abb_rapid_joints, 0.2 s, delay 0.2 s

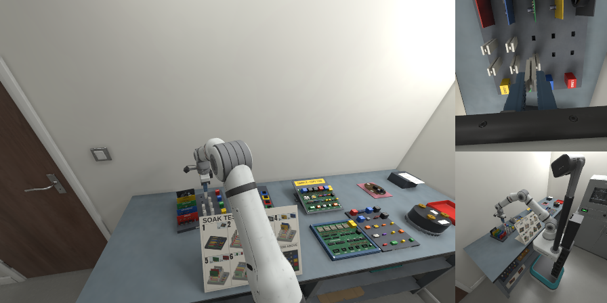R joints -15 43 79 0 58 -82, 674 164 185, 1 0 -100, 99 12 1, 13. Torso joints 583. Base. Camera 13 137 791, 86 -13 -49, -15 -99 0
MoveAbsJ [-15.0,42.7,79.3,-0.2,57.5,-82.0], vmax, fine, tool0;
g_MoveTo 12.6;
Set_torso [583.5];
Set_base [0.0,0.0,0.0];

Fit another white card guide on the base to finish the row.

MoveAbsJ [-7.5,36.1,86.8,0.1,56.7,-84.6], vmax, fine, tool0;
g_MoveTo 0.0;
